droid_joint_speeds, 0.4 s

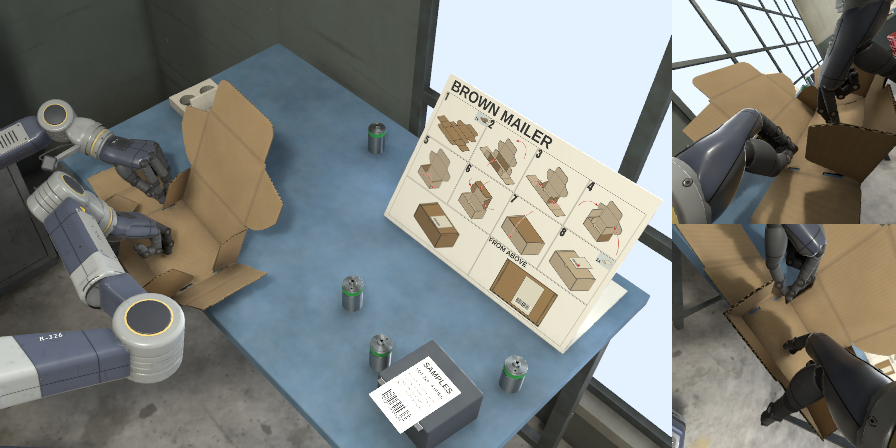R joints 13 79 -89 93 48 -90 67, 482 -5 824, -10 -20 -97, 98 15 -14, 96, tips 15 -12 123, 24 106 124, 7 106 125, -10 40 66, -21 39 60. L joints 40 48 -55 70 100 -59 -60, 598 93 843, 19 -53 -82, -44 70 -56, 0, tips 15 -42 122, 23 -50 125, 6 -49 124, -10 -41 60, -21 -40 54. Torso joints 473. Base. Camera 185 -862 1864, 45 49 -75, 74 -67 0

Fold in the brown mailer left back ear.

[0.00, 0.00, 0.00, 0.00, 0.00, 0.00, 0.00, 0.00, 0.000, 0.000, 0.000, 0.000, -0.003, 0.001, 0.000, 0.000, 0.000, 0.000, 0.000, 0.000, 0.000, 0.000, 0.000, -0.19, 0.03, 0.04, -0.16, 0.03, 0.05, -0.17, 1.00, 0.000, 0.000, 0.000, 0.000, 0.000, 0.000, 0.000, 0.000, 0.000, 0.000, 0.000, 0.000, 0.000, 0.000, 0.000, 0.000, 0.000, 0.000, 0.000]
